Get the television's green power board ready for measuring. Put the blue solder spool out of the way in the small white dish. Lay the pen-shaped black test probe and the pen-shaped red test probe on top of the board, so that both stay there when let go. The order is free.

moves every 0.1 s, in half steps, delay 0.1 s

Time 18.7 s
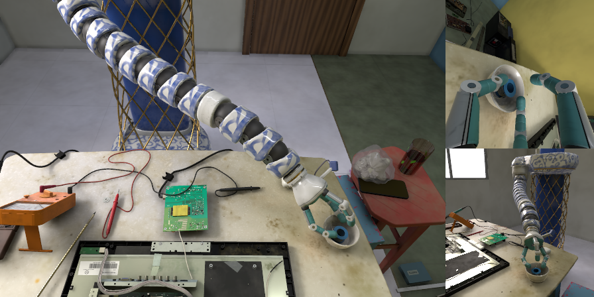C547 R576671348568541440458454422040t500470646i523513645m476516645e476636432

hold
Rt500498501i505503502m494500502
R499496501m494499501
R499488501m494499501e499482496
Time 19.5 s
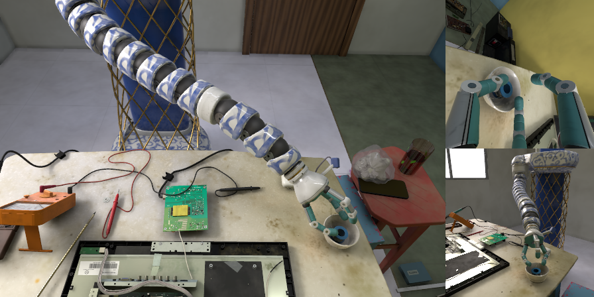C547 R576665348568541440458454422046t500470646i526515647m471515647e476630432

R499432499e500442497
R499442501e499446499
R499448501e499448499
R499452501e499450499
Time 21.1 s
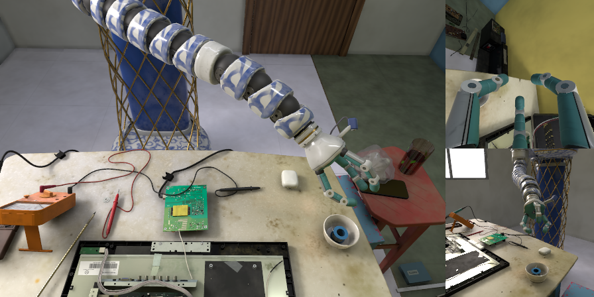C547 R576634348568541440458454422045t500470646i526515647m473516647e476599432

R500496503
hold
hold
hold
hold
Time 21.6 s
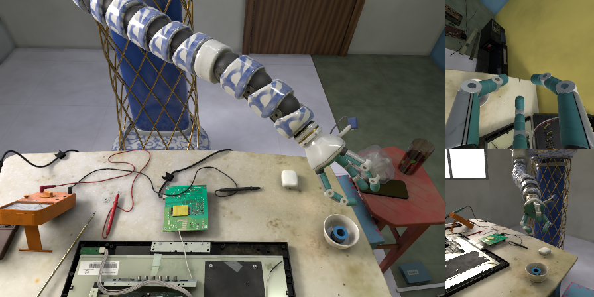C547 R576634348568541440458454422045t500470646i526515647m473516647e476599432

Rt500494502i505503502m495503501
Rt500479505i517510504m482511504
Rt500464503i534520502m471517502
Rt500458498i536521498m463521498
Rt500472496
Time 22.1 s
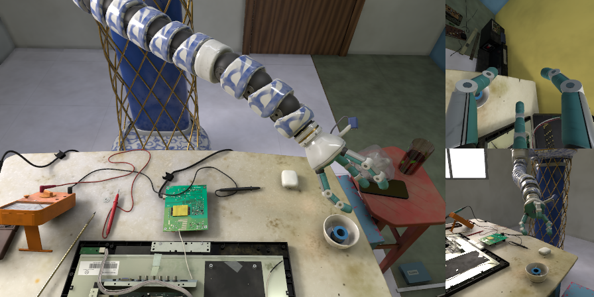C547 R576634348568541440458454422113t500434650i556532650m445532650e476599432

Rt500486497i515509496m484509496
Rt500494498i507504498
Rt500497499
Rt500497499
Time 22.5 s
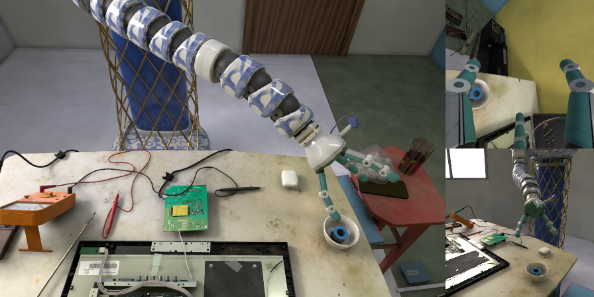C547 R576634348568541440458454422142t500419647i570541647m430540647e476599432

Rt500500499i499499500m501500500
R489504508504498504500t500513500i490494500m511494500
R473514518508496511500i490494500
R457522525512494519500t500511500i491495500m509494500
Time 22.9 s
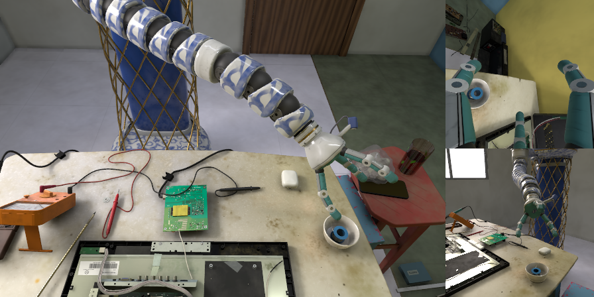C547 R575634349568543441460454421127t500428647i562536647m439536647e474600432

R449530530514494523500t500507500i491495500m509495500
R448530533515492524500t500505500i491495500m510494500
R447532534514492526500t500505500i491495500m510495500
R447528532514492526500t500506500i491495500m509495500
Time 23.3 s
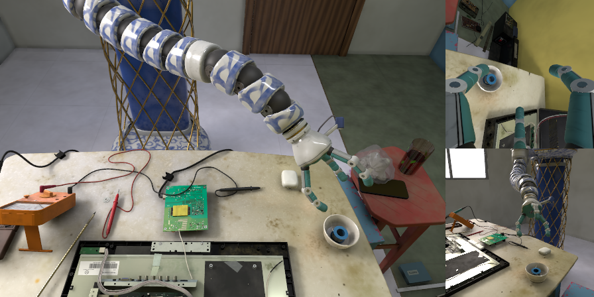C547 R566640354564556447469456416105t500436647i552530647m450529647e469604433

R448532533515492524500t500507500i491494500m510494500
R447532532516494526500t500508500i491494500m510494500
R448536533516492526500t500508500i490494498m510494496
R450532532515492527500t500508500i490494494m510494491
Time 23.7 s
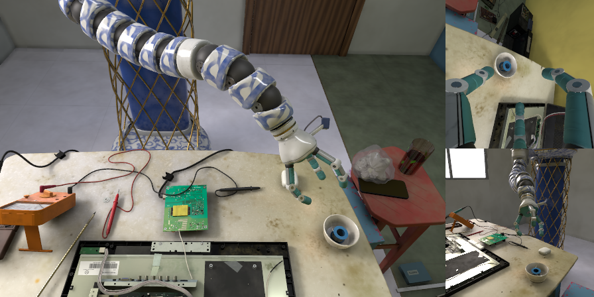C547 R557646360557569455479460411082t500446647i541523647m461522646e466606433

R450530532514492526500t500508500i489494490m511493487
R450530532515494527500t500510498i489494488m510494490
R449532530516494526500t500512492i490495491m509495494
R449532530516494526500t500512489i491495495m508496498
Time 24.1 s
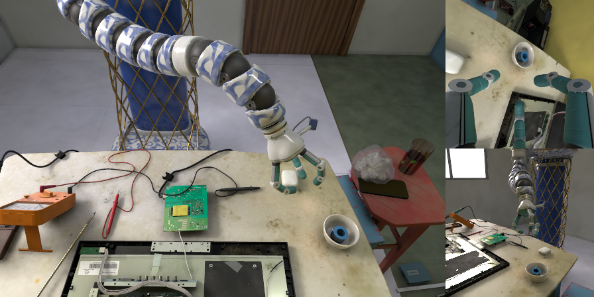C547 R550651364549578462487464408056t500456646i528516635m473515634e465606434

R446532530516492526500t500512488i496498498
R450532532514492526500t500510493i496498500
R448532533514492526500t500508497
R451532533514494526500t500506499
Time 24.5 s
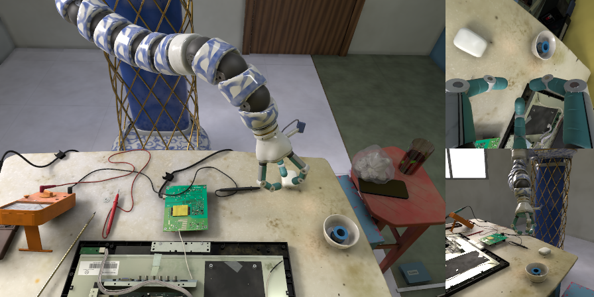C547 R540657370538588472496471404035t500472633i521513633m480512633e464605433

R450530532516494526500t500499502i499499500m501499500
R450530532516494526500t500495502i496497498m504498498
R450532532516492526500t500502500i500499500m499500500
R448536533514492526500t500505498m499501500
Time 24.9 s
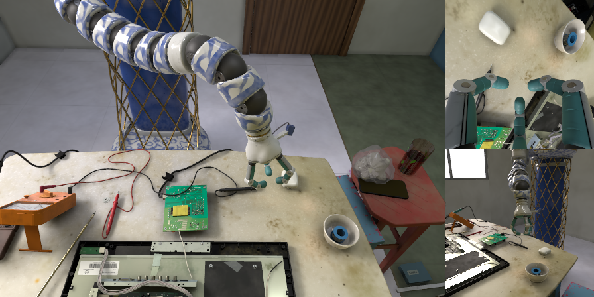C547 R532662375527594480503478402032t500471634i519511632m482511632e463604432

R448538533514492526500i501501501m498501501e503498497
R447542534515494524500e503506497
R448544533514494523500
R460536525510496516500
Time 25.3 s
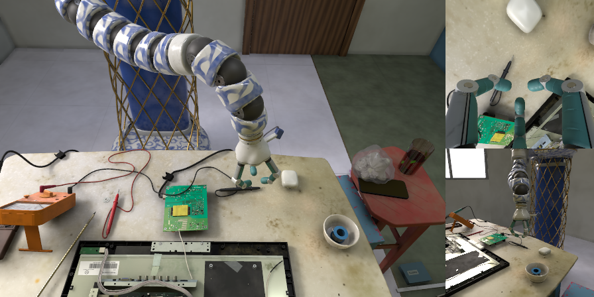C547 R522670381513599489510488401030t500477632i520511633m480512633e463605432

R474522516
R490508507
hold
hold
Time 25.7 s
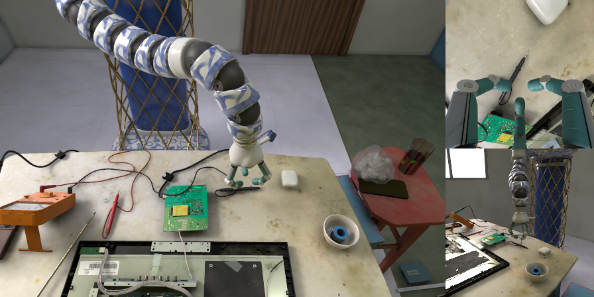C547 R519673383509599492511491401030t500477632i520511633m480512633e463606432

R499520501
R497540503
R494556503501498501500
R493558504
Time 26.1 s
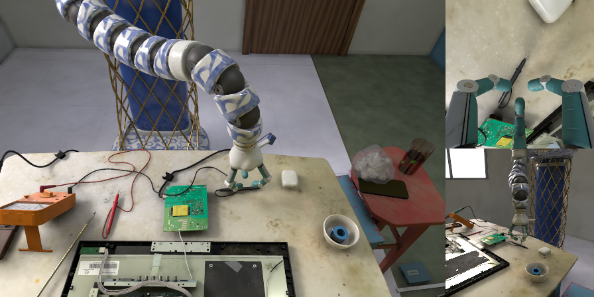C547 R519678383509599492512491401030t500477632i520511633m480512633e463608432

R494550503
R497538503
R499522501
hold
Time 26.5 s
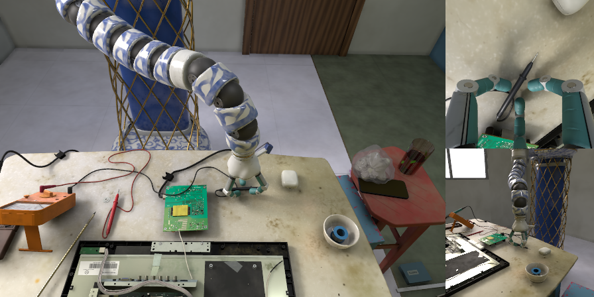C547 R518686383509599492512491401030t500477632i520511633m480512633e462611432

hold
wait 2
Rt500504500i495497500m504497500
hold
Rt500504501i495497500m505497500
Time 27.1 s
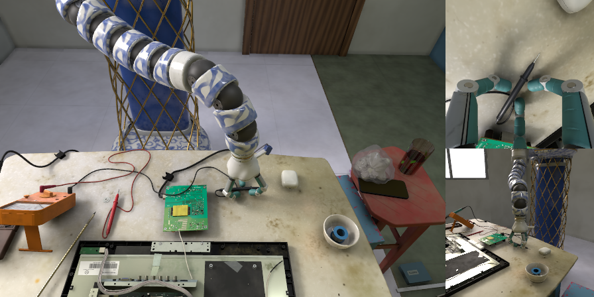C547 R518686383509599492512491401026t500479632i518510633m482510633e462612432

Rt500504501i495497500m505498500
Rt500504500i495497500m505498500
Rt500504500i495497500m505497500
Rt500499500i500500499m505497500
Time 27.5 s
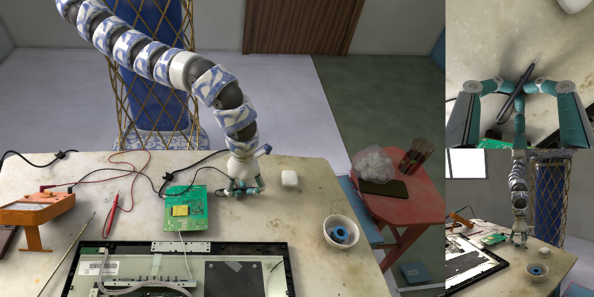C547 R518686383509599492512491401015t500483633i512507633m487508633e462612432

Rt500500499i499499499m501499499
R500500503t500503498i496497497m502498497
Rt500506497i493496496m504497496
Rt500506496i493495495m505496495
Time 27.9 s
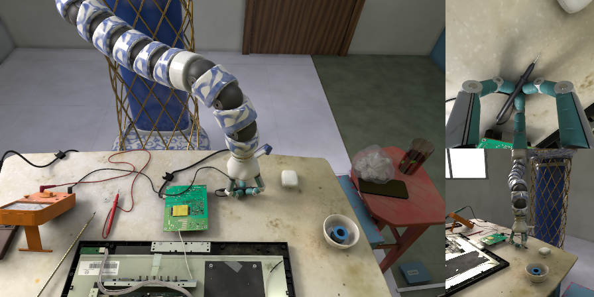C547 R518686383509599492512491401012t500483633i510506632m490507632e462612432

Ri495496496m505496496
Rt500506497i497495498m504496498
Rm503497499
hold
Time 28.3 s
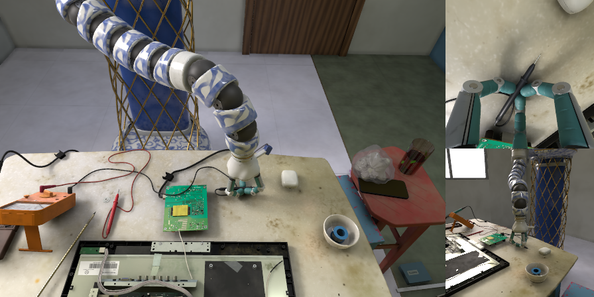C547 R518686383509599492512491401008t500484632i507506631m492506631e462612432

hold
R499480501500506500500t500506496m502496497
R499458501500512500500
R500430500500520500500i498494497m502495498
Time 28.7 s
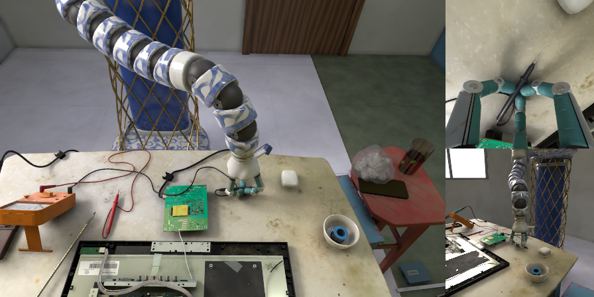C547 R518685383508599492511492401008t500484632i507506631m492506631e462611433

R499412499500528497500
R493410496501536499500
R483418491503542500500
R472438483503546500500e489460483
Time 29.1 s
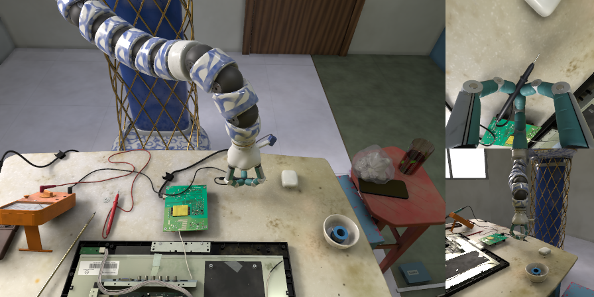C547 R517672382509599491494492401008t500484632i508505631m492505631e463606433

R461464479503546500500e476472481
R454484475503546497500t500507496i499495498m501496498e465484478
R450494471503546497500e464492477
R448498469504548499500e464494477
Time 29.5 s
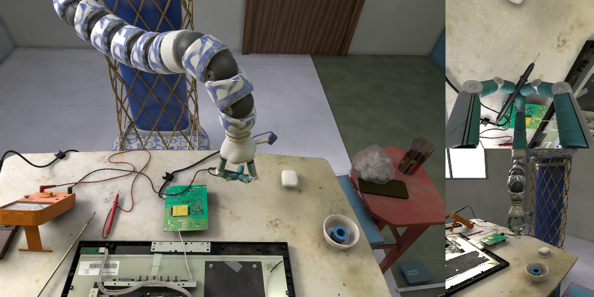C547 R511666379507599491469493405008t500484633i508505631m492505631e459603430

R450498471503548500500e468492475
R448498472503548500500e465490475
R448498472501546499500e461490477
R450498471503546497500e458488474
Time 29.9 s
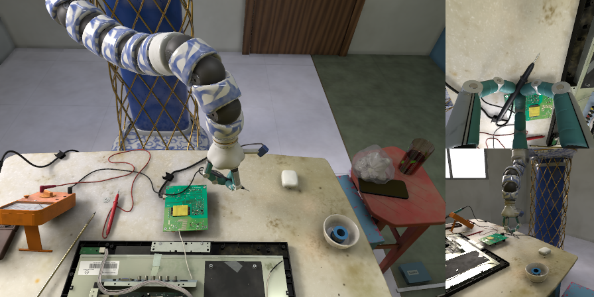C547 R503666374505599491444495417008t500484633i508505631m492506631e453602427

R448498469503546497500t500507495m500495498e458490474
R450496471503548497500e460486470
R448498469501548499500e459486472
R450498471503548500500e462484472
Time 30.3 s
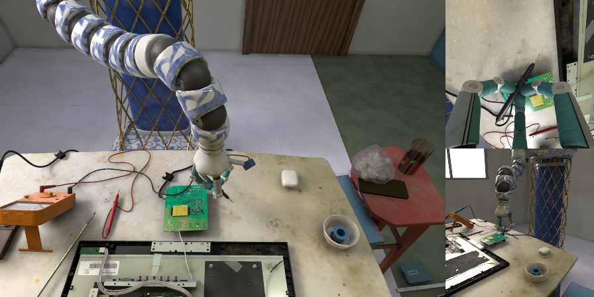C547 R494666369504600491424497436008t500484632i508505631m491505631e446600423

R451500472503546500500e462484472
R452508474504546499500e461490471
R458522477503544497500e461496471
R471542484503542497500e465498472
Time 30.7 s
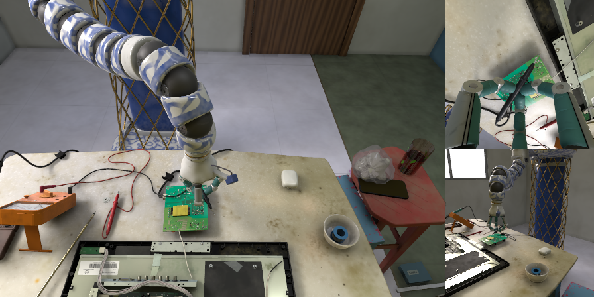C547 R486667364502600492409499458008t500484632i508505631m491505631e440598418

R482560493501536499500e471496473
R492564497501528499500e481504483
R496556501501520499500e492514489
R500534500500512497500
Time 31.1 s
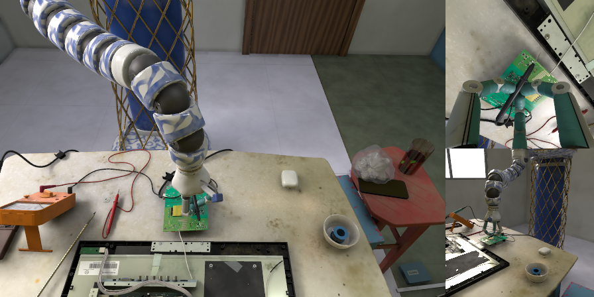C547 R483676362501600493403500477008t500484632i508505631m491505631e437599414

R501516501
hold
hold
R500498503
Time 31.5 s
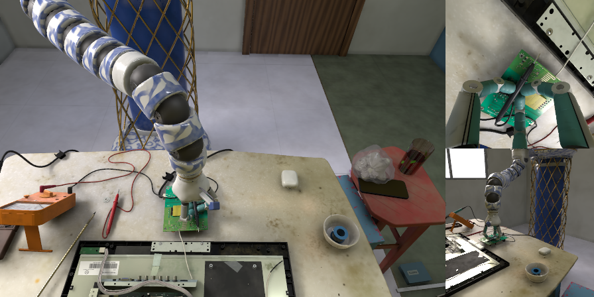C547 R483679362502600493402501481008t500484632i508505631m491505631e436600415

hold
Rt500504497i500497499m500498499
Rt500501500i499500500m501500500
Rt500498500i502501500m498501500
Rt500496500i504502500m496502500
Rt500491499i512506500m489505500
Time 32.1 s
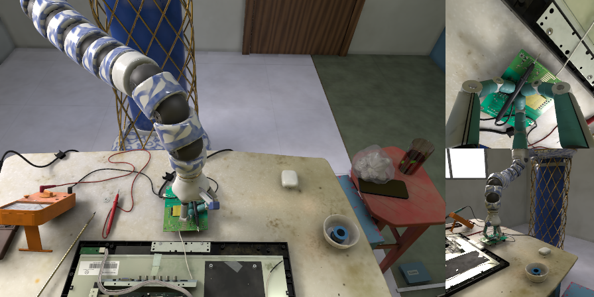C547 R483679362502600493402501481011t500482633i508506631m491506631e436600415

Rt500491500i512506501m489505501
Rt500498500i508504501m492504501
Rm497502501
hold
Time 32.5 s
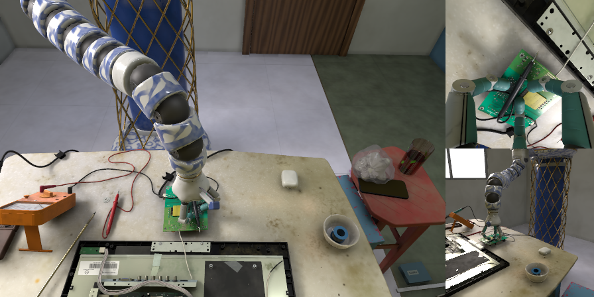C547 R483679362502600493402501481031t500474633i519512632m481511632e436600415

hold
hold
Rm499501501
hold
hold
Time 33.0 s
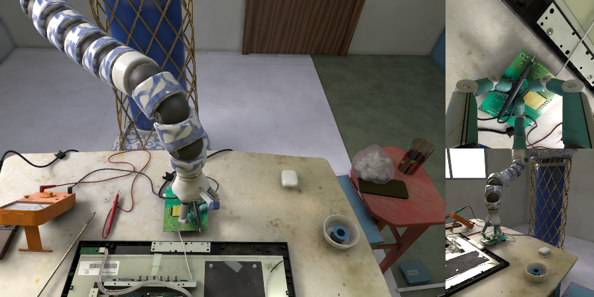C547 R483679362502600493402501481031t500476632i520512632m480512632e436600415

hold
R500478500t500498500i503501500m497502501
R496454501499502501500t500497500i504502500m495502501
R479428501t500497500
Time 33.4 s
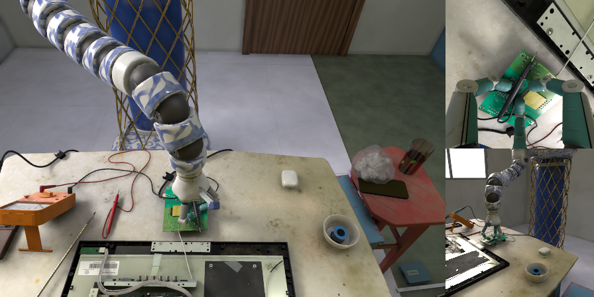C547 R483678362502600493402501481033t500475632i521512632m479513633e436599415

R458422502499504499500m498501500
R426444499499506499500e446494516
R405472502499510499500m501500499e434510524
R400490500499510499500
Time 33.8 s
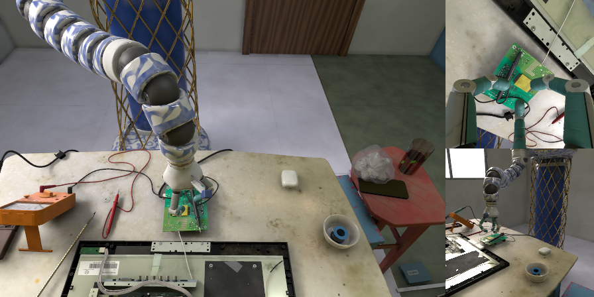C547 R475667362502600492401501483039t500473632i524514632m476514633e429598418

R412498501500508500500
R426502504500508500500
R436500500500506500500e470516521
R438500502499506499500e490528530
